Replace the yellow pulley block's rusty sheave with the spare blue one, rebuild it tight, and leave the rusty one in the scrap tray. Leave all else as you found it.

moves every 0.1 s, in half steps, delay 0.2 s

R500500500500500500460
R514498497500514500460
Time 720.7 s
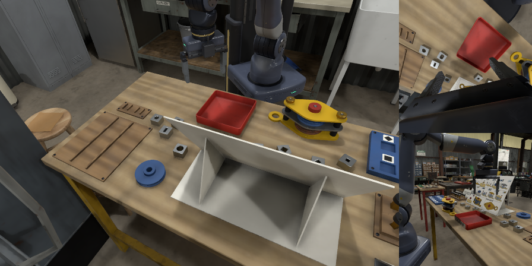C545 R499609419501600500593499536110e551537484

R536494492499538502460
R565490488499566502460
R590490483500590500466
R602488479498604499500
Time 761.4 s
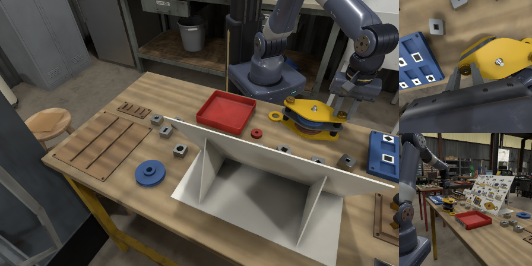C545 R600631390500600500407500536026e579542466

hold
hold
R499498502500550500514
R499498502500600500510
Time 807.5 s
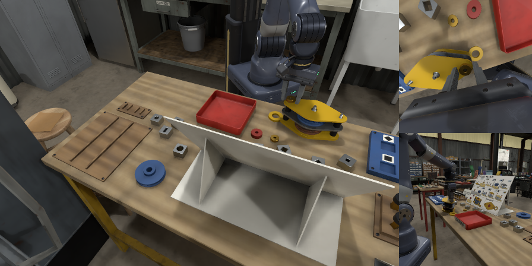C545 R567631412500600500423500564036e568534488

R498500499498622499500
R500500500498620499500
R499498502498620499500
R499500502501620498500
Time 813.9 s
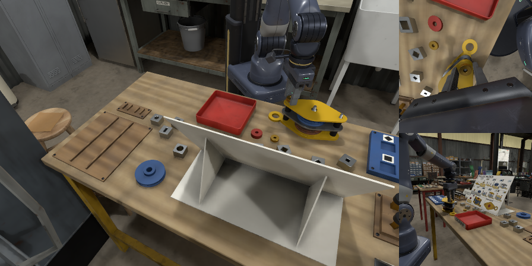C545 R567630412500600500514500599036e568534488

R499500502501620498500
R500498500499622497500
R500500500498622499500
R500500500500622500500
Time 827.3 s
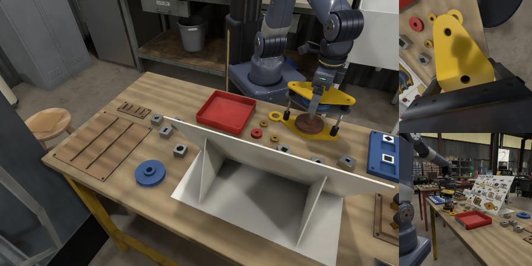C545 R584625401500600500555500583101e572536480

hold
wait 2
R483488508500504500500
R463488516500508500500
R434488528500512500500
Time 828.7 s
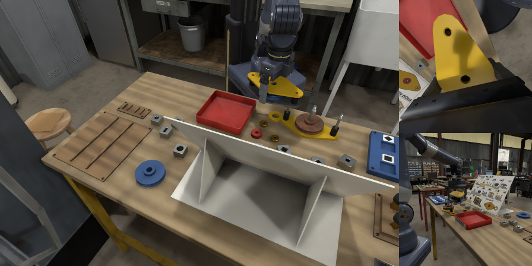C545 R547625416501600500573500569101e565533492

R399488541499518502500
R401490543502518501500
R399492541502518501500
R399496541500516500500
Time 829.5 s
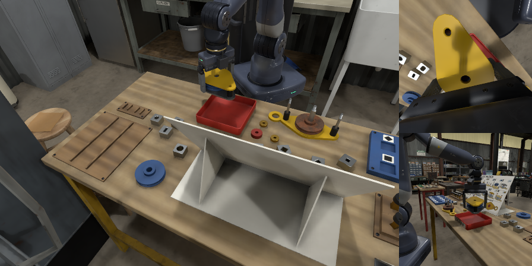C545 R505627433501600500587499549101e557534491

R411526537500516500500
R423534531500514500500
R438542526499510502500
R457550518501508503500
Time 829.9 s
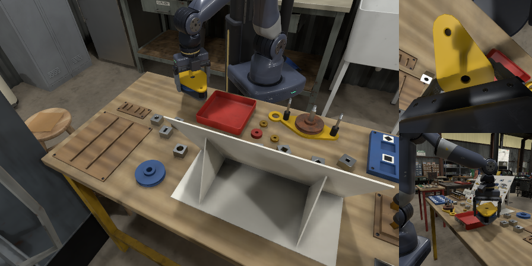C545 R485633441501600500593500537101e546537487

R475554510
R491542503500502500500
R499526502
R503512499
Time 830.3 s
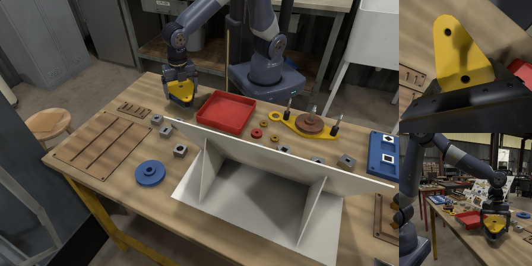C545 R474647446500600500595500532101e535542484

R503504499
R503496499
hold
hold
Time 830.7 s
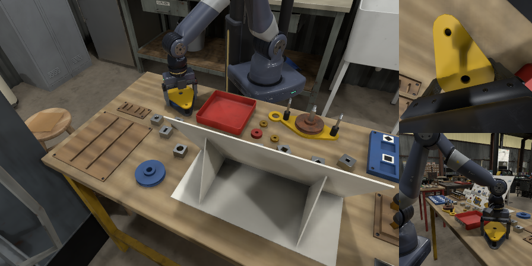C545 R474653446500600500595500531101e532543482

R502504501500500500514
hold
hold
hold
R504492501
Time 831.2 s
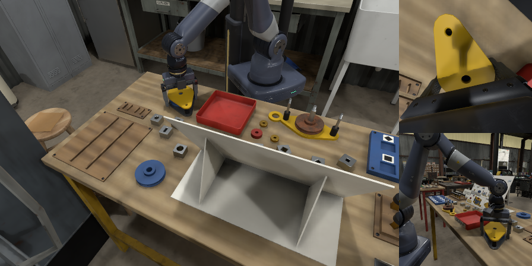C545 R474653446500600500595500531110e531544482

R504474501
R502454501
R502438501
R514428497500506500500
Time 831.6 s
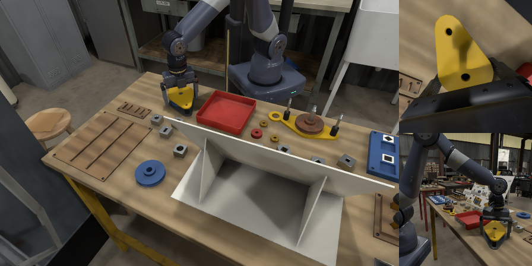C545 R474649446500600500595500531110e534542483

R534422489500516500500
R559426476500524500500
R587438466500530500500
R606450459500532500500
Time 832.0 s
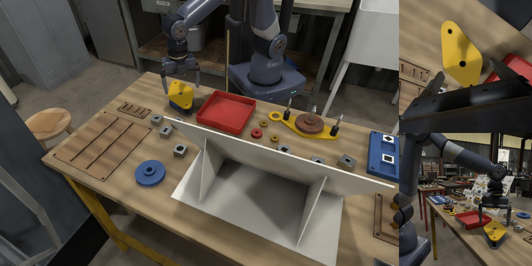C545 R477636444500600500597500526110e541539486

R609458457500532500500
R611466455499532497500
R616470454499534497500
R613472455498532499500
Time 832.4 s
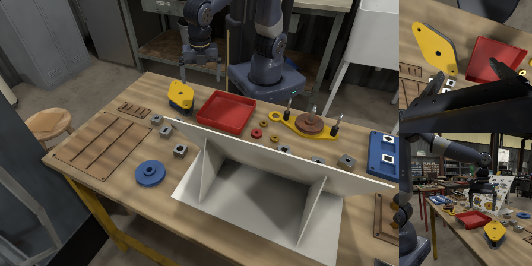C545 R501623435499600500600501500110e558534492

R616474454498532499500
R616478454499534497500
R617478452499534497500
R617480452499532497500
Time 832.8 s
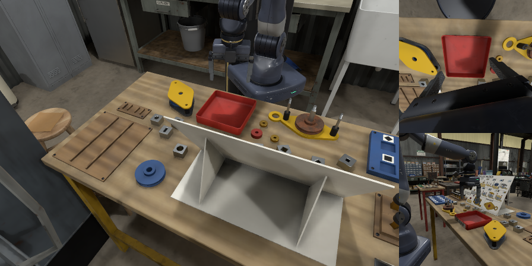C545 R522618426499600500598501479110e563533496

R614482453499532497500
R617486452499534497500
R615490451498534499500
R615496451498532499500
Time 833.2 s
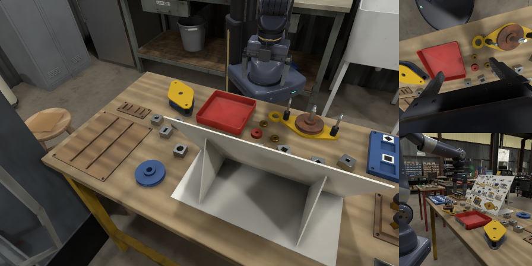C545 R547613416499600500590501455110e566533496

R618504451499532497500
R602518457499530497500
R577538467499526497500
R548546478498518499500
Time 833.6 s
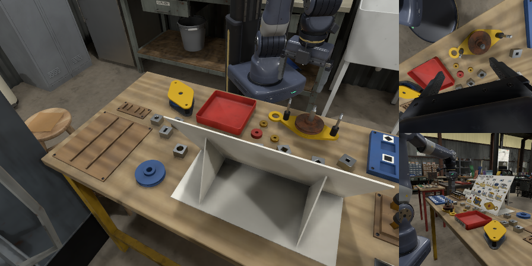C545 R572612406499600500576501435110e569534488

R520542491498508499500
R503530499
hold
R500502500
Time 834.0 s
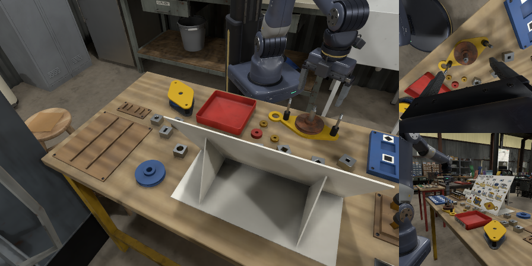C545 R584621401499600500566501425110e572536481

hold
hold
hold
hold
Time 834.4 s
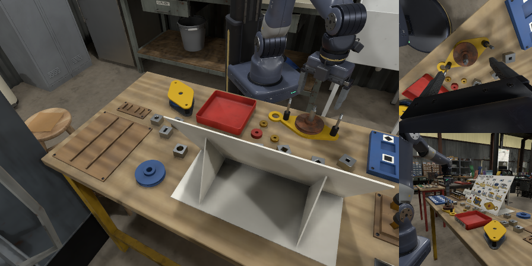C545 R584622401500600500566500425110e572536481

hold
R499520502500500500460
R499542502500500500460
R498556499500500500460
R498562499500500500460
R500564500500500500460
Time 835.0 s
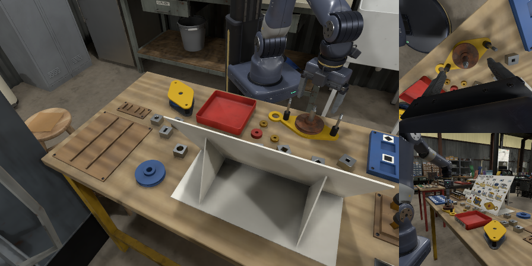C545 R584628401500600500566500425097e572536479

R500560500
R499548502
R499532502
R499516502
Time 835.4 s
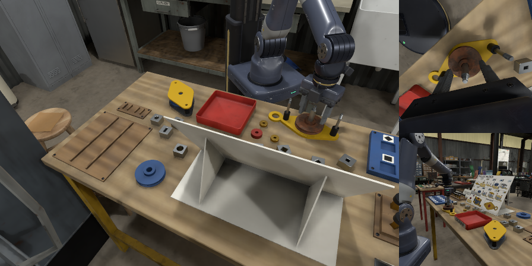C545 R584642401500600500566500425061e573538473

hold
hold
R500498500500500500460
R500500500500500500460
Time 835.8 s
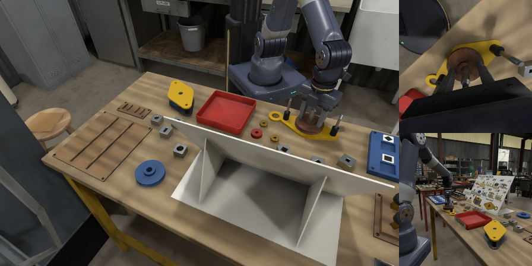C545 R584645401500600500566500425052e574539471

R499500502500500500460
R499500502500500500461
hold
hold
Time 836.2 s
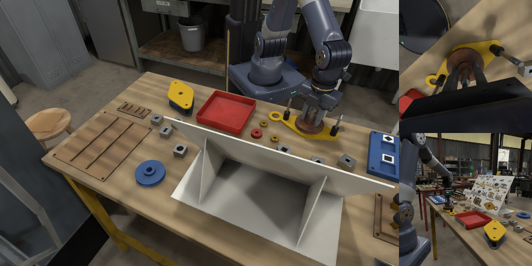C545 R584645401500600500566500425035e574539471

R499496502
R499478502
R499458502
R500440500
R500428500
R499424502
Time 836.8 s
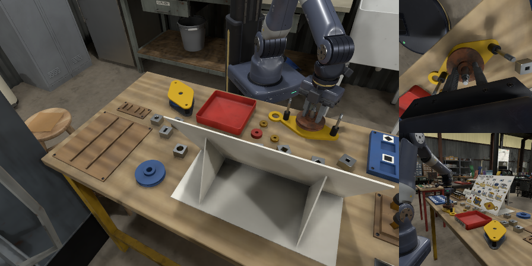C545 R584640401500600500566501425035e573539473

R499428502
R499438502
R500450500
R499472502
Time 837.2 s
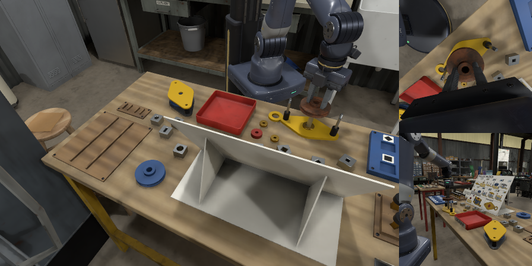C545 R584625401500600500566500425035e572536479

hold
R499494502
hold
R496494502
R480494506
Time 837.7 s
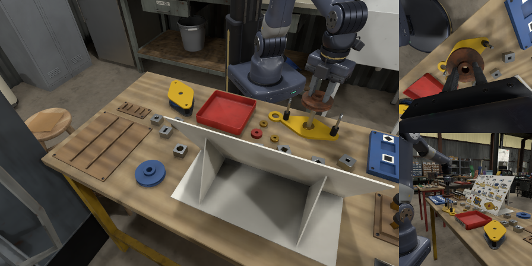C545 R584621401500600500566500425035e572536481

R458490513500498500500
R426484526500494500500
R402482534500492500500
R387480538500494500500
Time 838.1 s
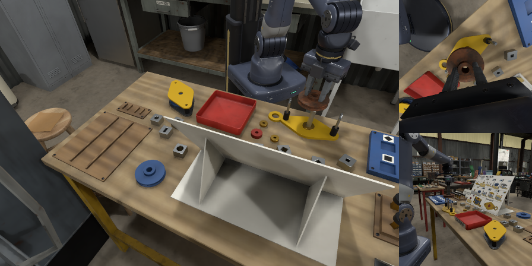C545 R578620403500600500567500426035e570535484

R387480538500494500500
R386482540500492500500
R386484540502492501500
R387492538501492503500
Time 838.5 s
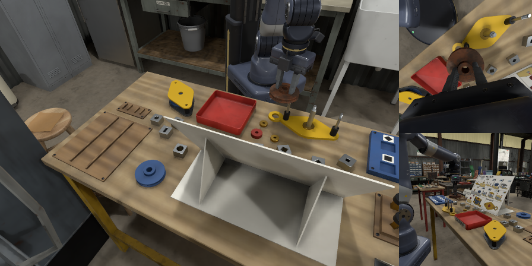C545 R557617410501600500570500429035e567534490

R385502537501492503500
R393524535502492501500
R403546532500494500500
R430566523500494500500
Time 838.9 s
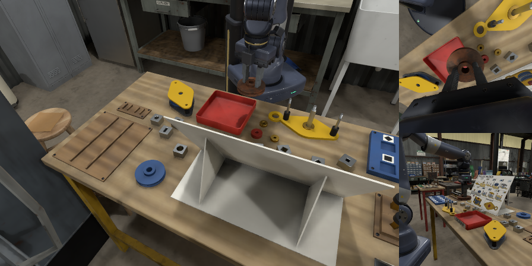C545 R532617418500600500575500434035e564533493

R458574513502494501500
R482560505
R496536502500498500500
R502514501
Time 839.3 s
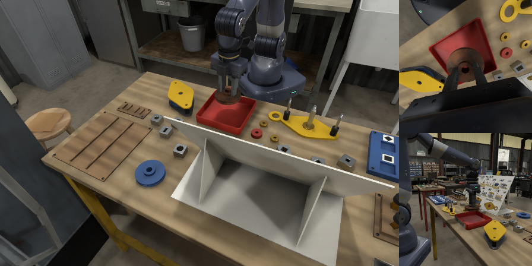C545 R517630423500600500578500437035e558535488

hold
R500496500
hold
R500498500
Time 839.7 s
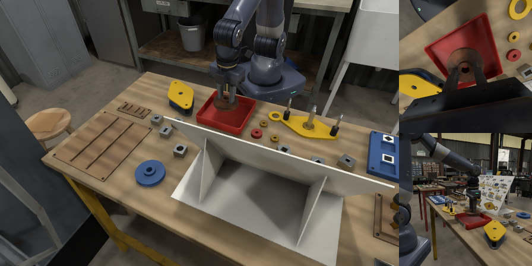C545 R516636424500600500578500438035e556535485

R500512500
R500528500
R502538501
R502540501
R500530500
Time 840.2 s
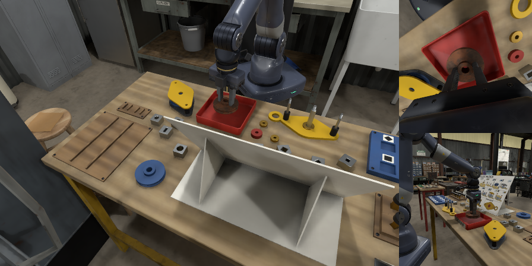C545 R516640423500600500578500438035e555536484

R500518500
R502504501
R502498501
hold
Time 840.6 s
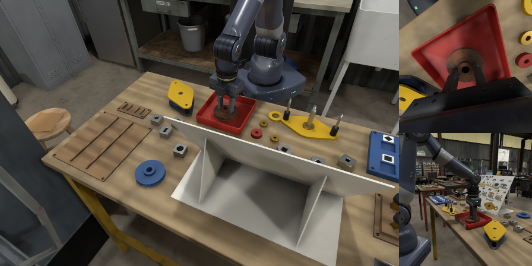C545 R516648423500600500578500438035e552537480

hold
R499502502499500502519
hold
hold
R502500501
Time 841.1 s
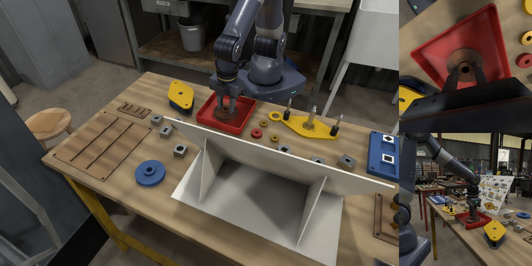C545 R516648423500600500578500438041e553537480

hold
hold
R500486500
R500466500
R495436497
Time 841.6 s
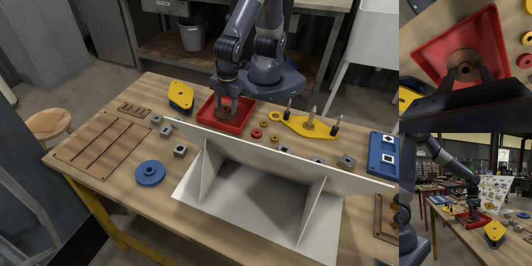C545 R516648424500600500578500438054e553537480

R486406488499498502500
R471392474496496502500
R455392456492496505500
R440408442491494506500
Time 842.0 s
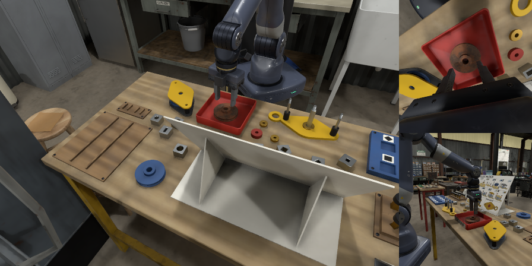C545 R515635422499600499579500438054e556536485

R428424431490494508500
R418436420489492510500
R414446415487492508500
R413456414487492508500
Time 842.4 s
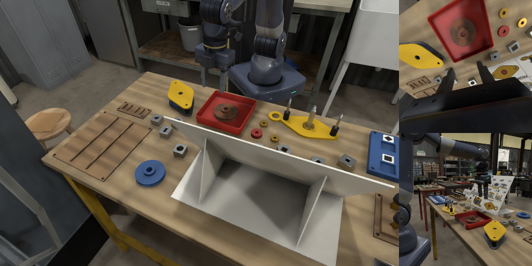C545 R503615411495600493581500442054e553537483

R412460411486492510500
R413466410485492509500
R411472406485492509500
R418484413485492509500
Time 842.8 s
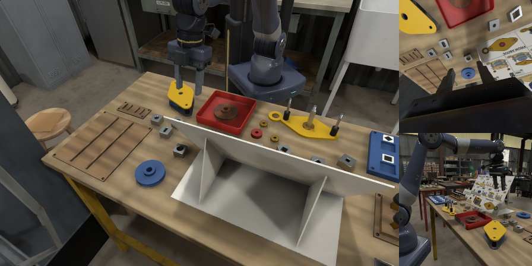C545 R484604392490598483585500447054e542544469

R428496420485492509500
R434504426487492508500
R441532430488494507500
R446568433490494505500
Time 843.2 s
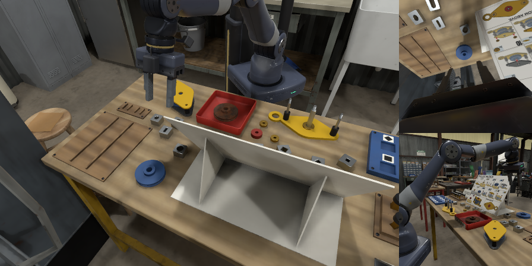C545 R465600372485595471588500453054e524565451

R456596447490496505500
R468616465
R485608483496498502500
R494602491
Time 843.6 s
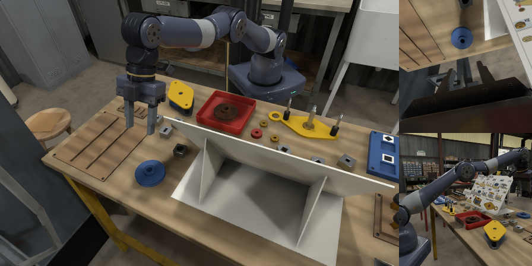C545 R455613360483592465590500456054e518579444

R499574497
R502548501
R503522502
hold
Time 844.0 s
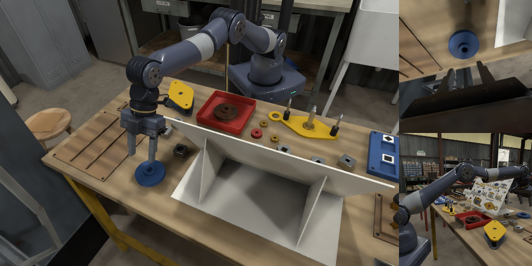C545 R452634357483592464590500457054e517579444

hold
R501498503
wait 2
R502498501
hold
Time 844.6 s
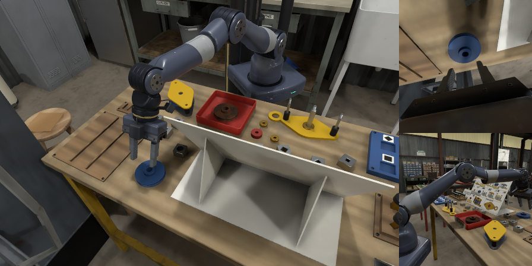C545 R453637358483592464590500457054e517579444

hold
hold
hold
R503498502
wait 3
R506510499
R508526498
R508540498
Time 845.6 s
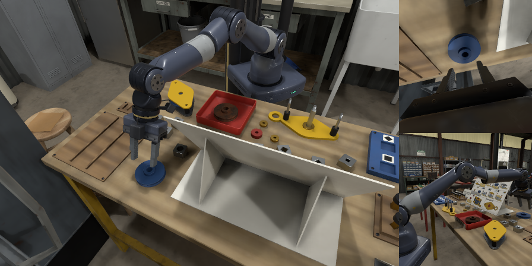C545 R453637358483592464590500457054e518579444

R504542501
R504536501
R502522501
R502510501
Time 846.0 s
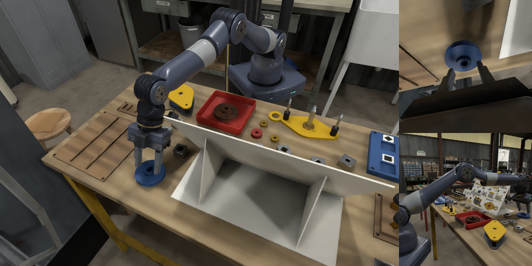C545 R454646357483592464590500457054e518579443

hold
hold
hold
R501496503499500502460
R501498503499500502460
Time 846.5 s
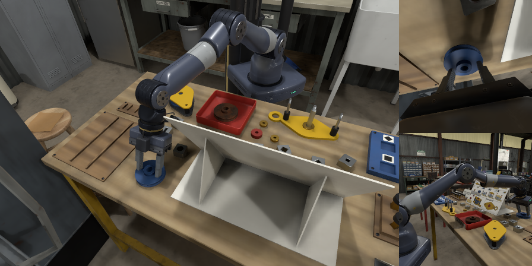C545 R454648357483592464590500457054e518580443

R502498501500500500460
hold
hold
hold
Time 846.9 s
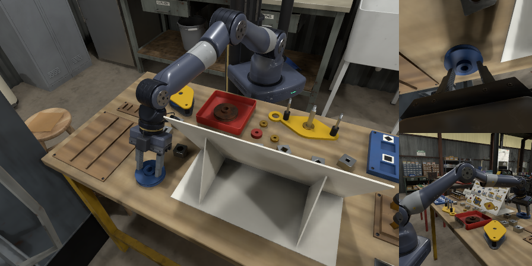C545 R454648357482591464590500457054e518579443

R499498502500500500460
R499498502500500500461
hold
R502498501
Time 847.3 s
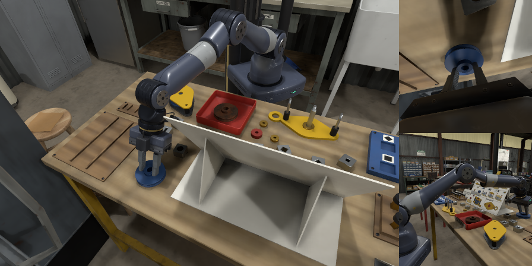C545 R454648357482591464590500457035e518580443

R502484501
R502456501
R502432501
R502424504
R501444503
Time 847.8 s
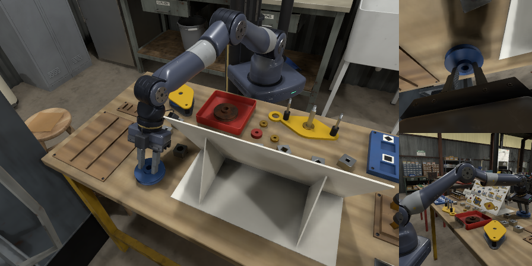C545 R454644357483592464590500457035e518579443

R501470503
hold
hold
R502492501
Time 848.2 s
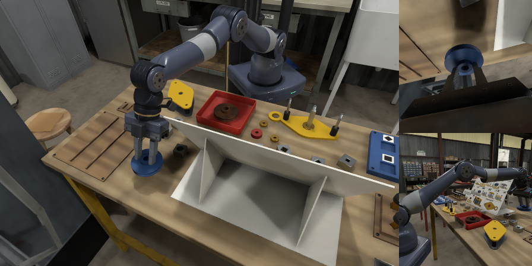C545 R454636357483592464590500457035e518578444

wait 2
R502468508
R506442520497502501500
R514418552
R523412582500502500500
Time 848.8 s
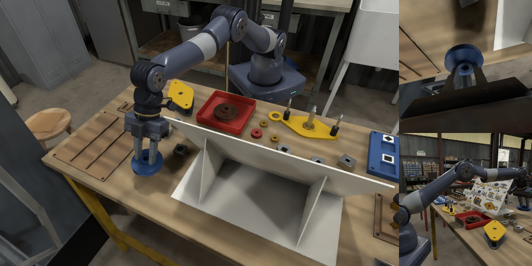C545 R454634357483592464590500457035e519577444

R531418606500504500500
R540438614
R563452608500502500500
R588462589502504501500
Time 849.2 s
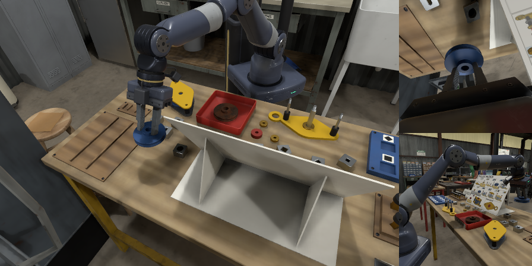C545 R458617372482591463589500455035e526559457

R611470568
R625476550501502498500
R630482535499502497500
R636486527500504500500
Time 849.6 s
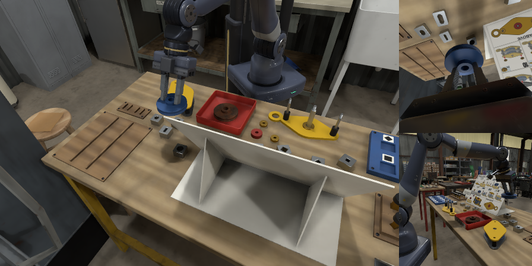C545 R476610392480591464588501452035e543541476

R636490519
R638492512500502500500
R636494508499502497500
R637494506499502497500
